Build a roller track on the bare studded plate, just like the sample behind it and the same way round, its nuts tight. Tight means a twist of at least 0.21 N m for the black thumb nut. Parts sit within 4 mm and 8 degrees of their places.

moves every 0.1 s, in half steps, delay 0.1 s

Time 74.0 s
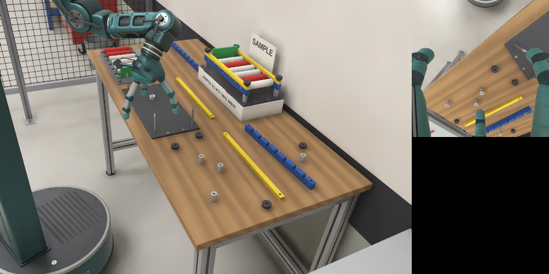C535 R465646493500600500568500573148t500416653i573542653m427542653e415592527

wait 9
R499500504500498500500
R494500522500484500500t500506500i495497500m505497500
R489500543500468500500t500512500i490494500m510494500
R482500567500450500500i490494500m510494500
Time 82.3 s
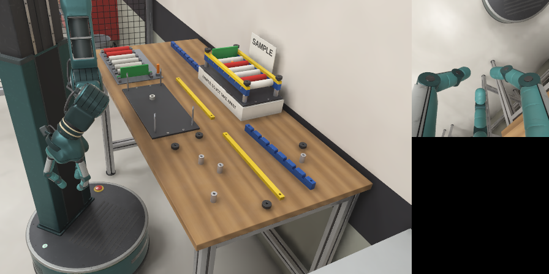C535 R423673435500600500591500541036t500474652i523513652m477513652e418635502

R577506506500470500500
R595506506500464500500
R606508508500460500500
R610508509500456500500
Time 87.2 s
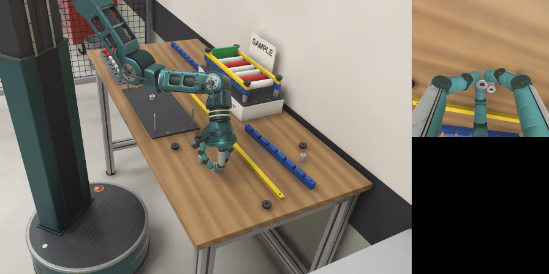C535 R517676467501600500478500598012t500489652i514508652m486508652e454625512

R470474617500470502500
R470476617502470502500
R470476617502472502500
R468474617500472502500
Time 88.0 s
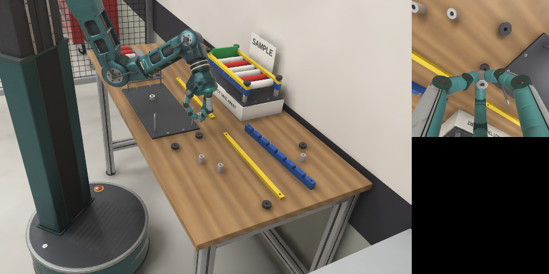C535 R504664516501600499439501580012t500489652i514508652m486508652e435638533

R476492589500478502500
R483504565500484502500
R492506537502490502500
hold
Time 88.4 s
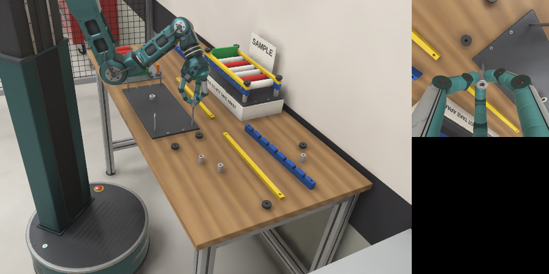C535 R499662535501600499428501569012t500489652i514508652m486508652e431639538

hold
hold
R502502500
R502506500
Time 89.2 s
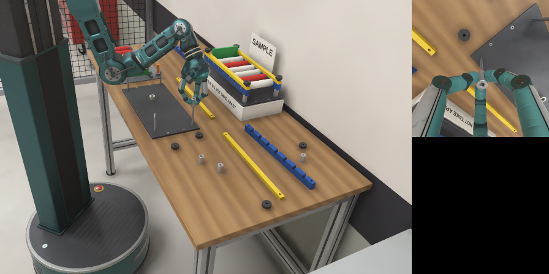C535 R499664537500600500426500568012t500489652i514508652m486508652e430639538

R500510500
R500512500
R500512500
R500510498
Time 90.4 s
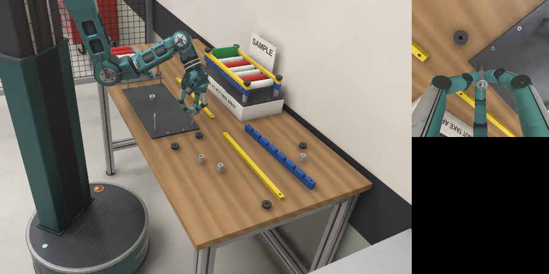C535 R499675537500600500426500568012t500489652i513508652m486508652e426640538

R500536500
R500530500
R500524500
hold
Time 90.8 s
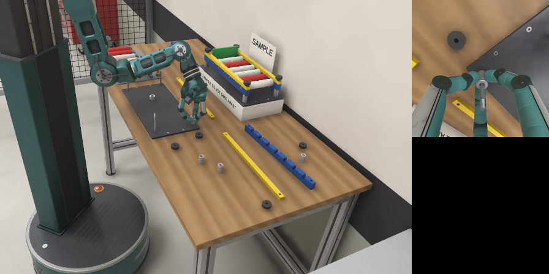C535 R499683537501600500426501568012t500489652i513508652m486508652e423641537

R498504500
hold
R500500500
Rt500508496i488494494m512493493
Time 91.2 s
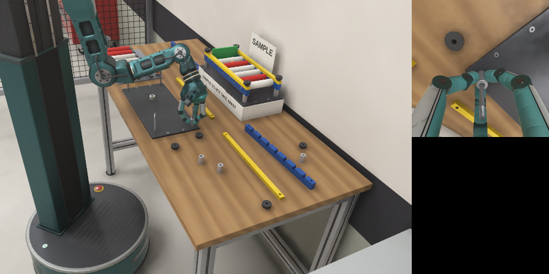C535 R499684537501600500426501568012t500489652i513508652m486508652e422641537

Rt500503499i496498498m504498498
R500498500t500499500i501500500m499500500
Rt500499500
R500498500t500498500i501501500m499501500
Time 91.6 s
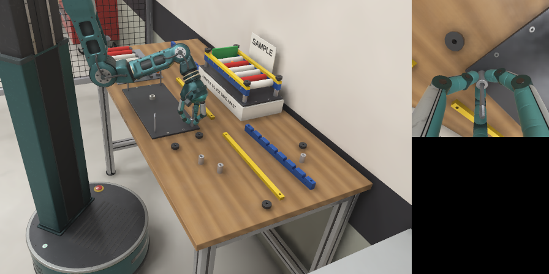C535 R499684537501600500426501568014t500488652i514508652m485508652e422641537

R500496500t500498500i502501500m498501500
R500492500t500492500i505503500m495503500
R500476500t500489500i508505500m492505500
R500452500t500490500i506504500m494503500
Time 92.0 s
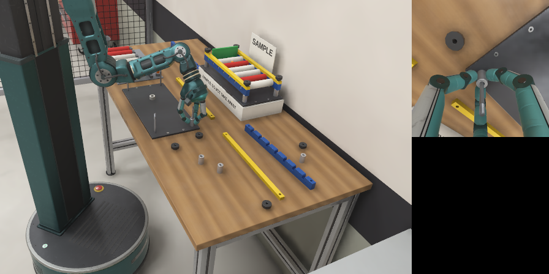C535 R499683537501600500426501568020t500484652i517510652m483510652e423641537

R502424498
R501410487500504500500
R508432451500512500500t500499500
R514470413500520502500
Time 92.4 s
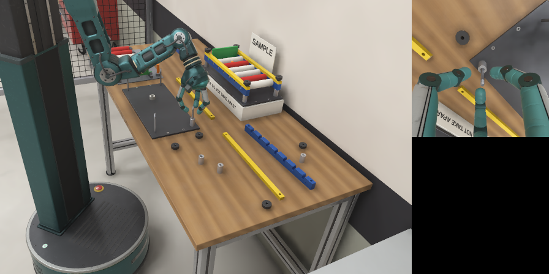C535 R499669536502600500427501568035t500475652i523513652m477513652e427640538

R518506392500526502500
R517530390500526502500
R518542392498526502500
R518544394498526500500
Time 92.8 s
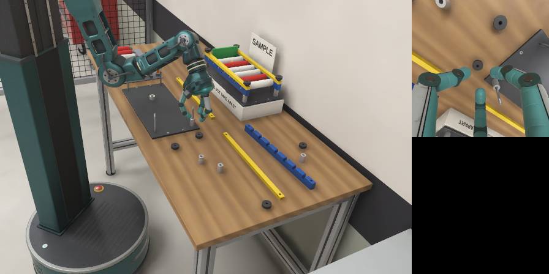C535 R503668515501600501440500580036t500474652i523513652m477513652e432638533

R516542396498526498500
R516540402498524498500
R513532419498520500500
R510524441500514500500
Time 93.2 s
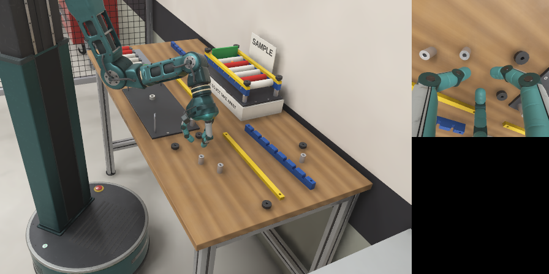C535 R506677493500600500456500590036t500474652i523513652m477513652e437636526

R505514468500508498500
hold
hold
hold
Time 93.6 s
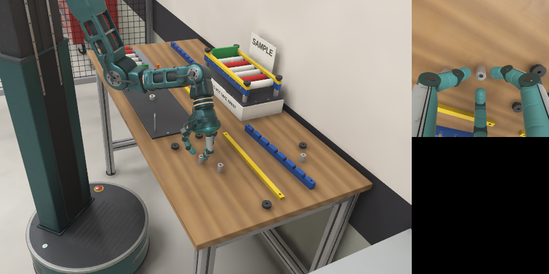C535 R508680484500600501462499593036t500474652i523513652m477513652e440635522

hold
hold
R500508502t500505500i496498500m504498500
R501516504
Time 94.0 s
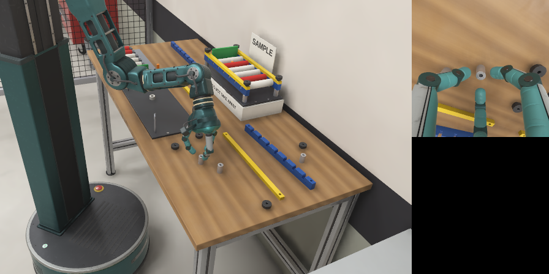C535 R508680485500600500462500593036t500474652i523513652m477513652e440635523

R500526502m504498500
R500532500t500505500i496498500m504498500
R500524500t500505500i496498500m504498500
Ri496498500m504498500
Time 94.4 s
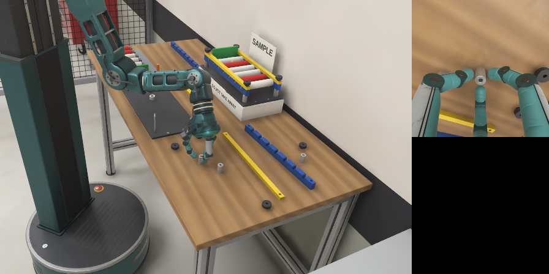C535 R508685485500600500462500593026t500479652i519511652m481511652e439635523

Rt500505500i496498500m504498500
Rt500505500i496498500m504498500
Ri496498500m504498500
Rt500501500i499500500m501500500
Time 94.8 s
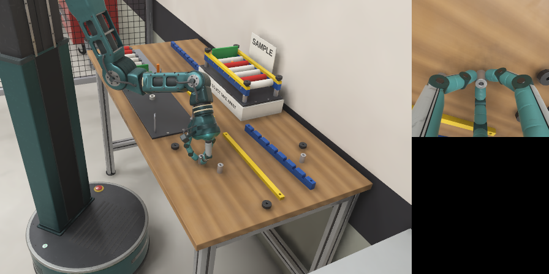C535 R508686485500600500462500593016t500485653i515509652m485508653e439635523

Rt500505497i494496496m507496496
Rt500510495i488493493m513493493
Rt500513493i483490490m517490490
Ri484491491m516491491
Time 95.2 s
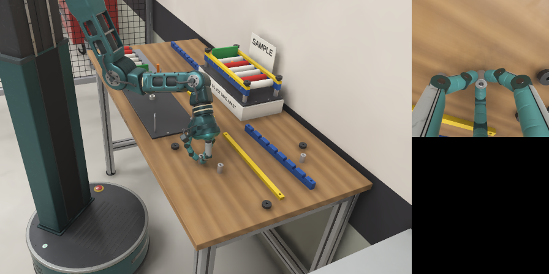C535 R508686485500600500462500593013t500487652i514508652m487507652e439635523

R498496500i485491491
R493476506
R485456514
R462444535500498500500
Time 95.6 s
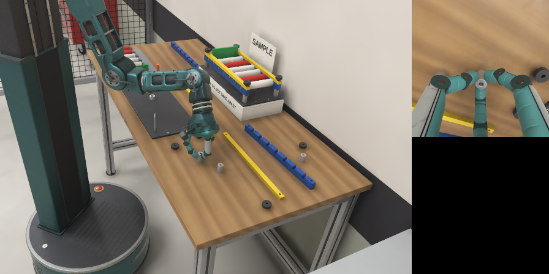C535 R507683486500600500462500593012t500487652i513508652m487507652e439636523

R438444554500496500500
R423450568500494500500
R418456573500494502500
R414460576500494502500
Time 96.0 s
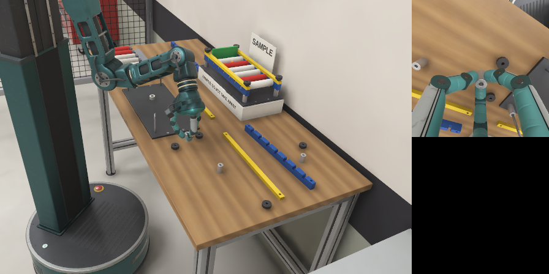C535 R493671498501600500459501591012t500487652i513508652m487507652e429639528

R414462576500494502500
R416466573
R419472571503496503500
R433484559503496503500
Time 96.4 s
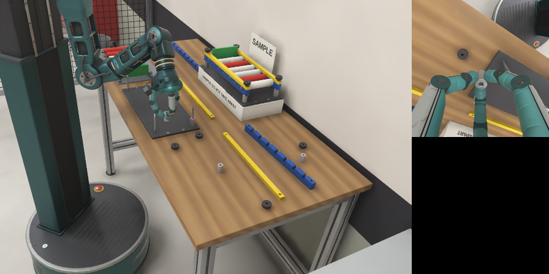C535 R475663514501600499456501590012t500487652i513508652m487507652e414642534

R452496543500496502500
R474502522
hold
hold
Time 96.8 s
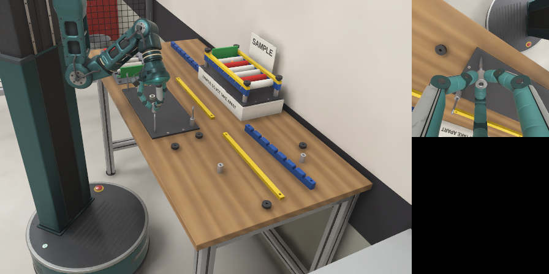C535 R466662521501600499454501589012t500487652i513508652m487507652e404642534

R502502500502500502500
hold
hold
hold
R500504500
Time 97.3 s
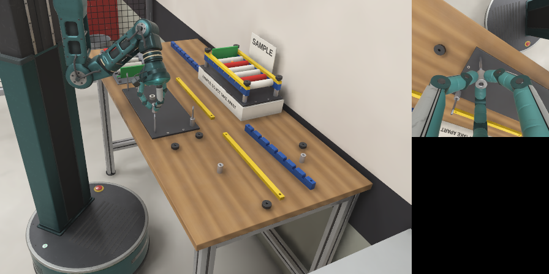C535 R467662521500600500454500589012t500487652i513508652m487507652e405642534

R502508500
R502510500
R502510500
R500510500
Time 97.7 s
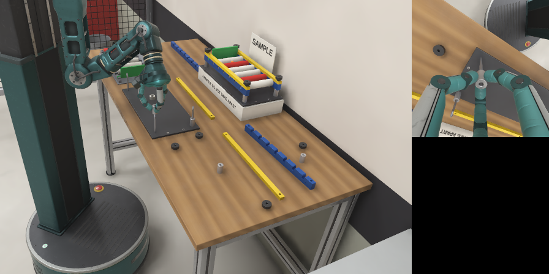C535 R467664521500600500454500589012t500487652i513508652m487507652e404642534

R500512500
R500512500
R500512500
R500510500
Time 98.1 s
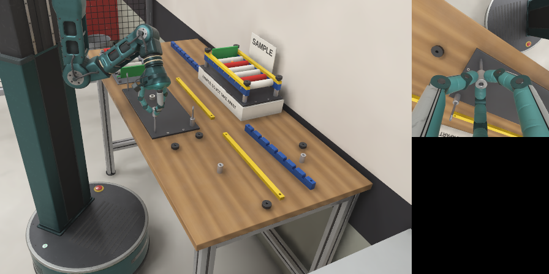C535 R467666521500600500454500589012t500487652i513508652m487507652e402642534

R500508500
R500506500
hold
hold
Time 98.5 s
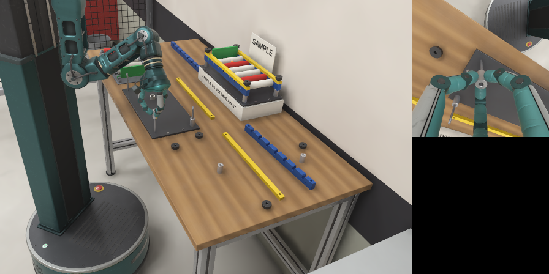C535 R467668521500600500454500589012t500487652i513508652m487507652e401642534

hold
R500520500
R500540500
R500546500
R498542500
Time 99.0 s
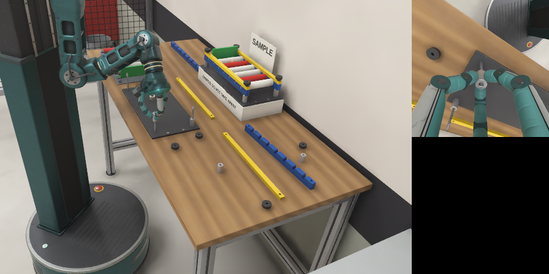C535 R467672521500600500454500589012t500487652i513508652m487507652e399642534

R500540500
R500536500
R500530500
R500524500
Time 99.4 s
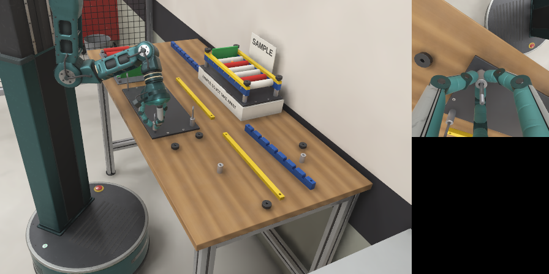C535 R467681521500600500454500589012t500487652i513508652m487507652e396641534

R500514500
hold
hold
R500500500t500506497i493495496m508495495
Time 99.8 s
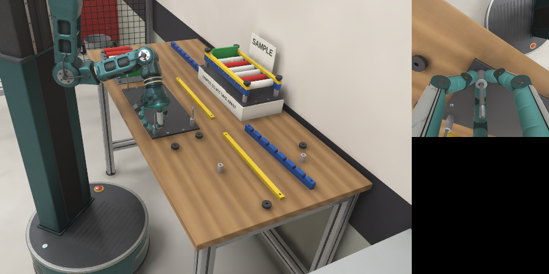C535 R467684521500600500454500589012t500487652i513508652m487507652e395641533

R500498500t500501500i499500500m501500500
Rt500499500i501500500m499500500
R500496500t500498500i501501500m499501500
Rt500498499i502501499m498501499
R500494500t500497499m498501499
R500476500t500491500i507504500m493504500
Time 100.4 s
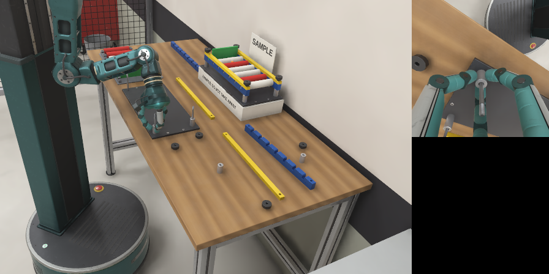C535 R467684521500600500454500589017t500485652i515509652m485508652e395641533

R502452500t500490501i507504501m493504501
R512426491
R526416478
R554444456500502502500
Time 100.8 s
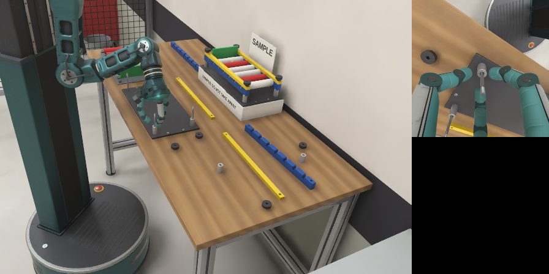C535 R468674521500600500454500589033t500475652i522512652m479512652e399642534

R578482436500504502500
R590508425498504500500
R592522425498504498500
R590526425500504498500
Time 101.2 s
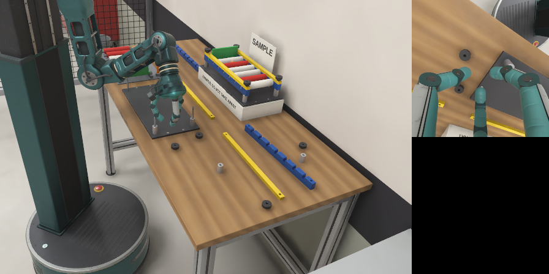C535 R482668508499600500456499590035t500474653i522513652m478513653e418642533

R590528425500504498500
R590528425498504498500
R591528427498504498500
R589528430498504498500
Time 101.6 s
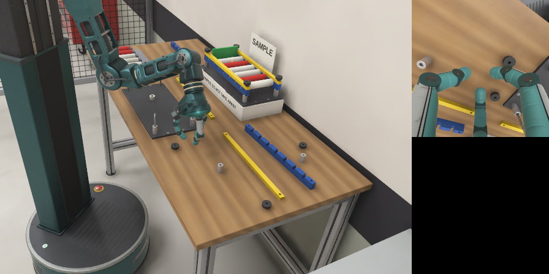C535 R502673492499600501459499591035t500474653i522513652m478513653e435637526

R584526433500504498500
R568522444
R551516460497502497500
R528510480
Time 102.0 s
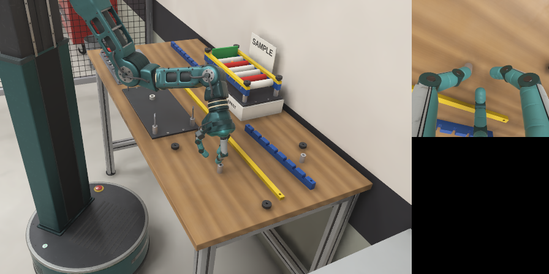C535 R519679478499600501461499592035t500474653i522513652m478513653e452628517

hold
hold
hold
hold
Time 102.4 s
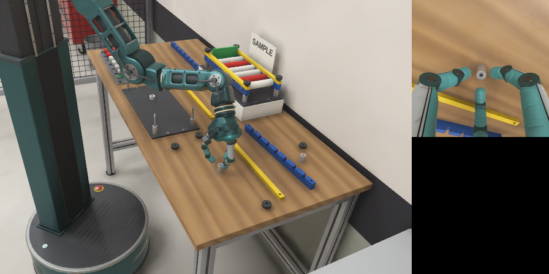C535 R523680475500600500462500592035t500474653i522513652m478513653e455625516

hold
R500508502t500506500i496498500m505497500
R500516502
R500528502i496497500
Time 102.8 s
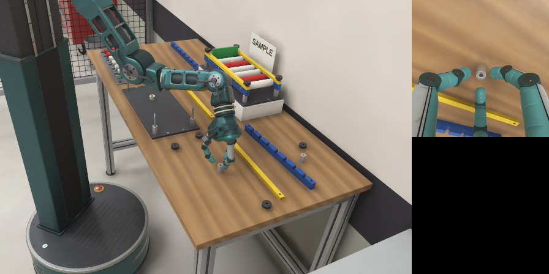C535 R523680475500600500462501592034t500475653i522513652m479512653e454626516

R500534500t500506500i496497500m505497500
R500524500t500505500i496497500m505497500
Rt500505500i496497500m505497500
Rt500506500i495497500m505497500
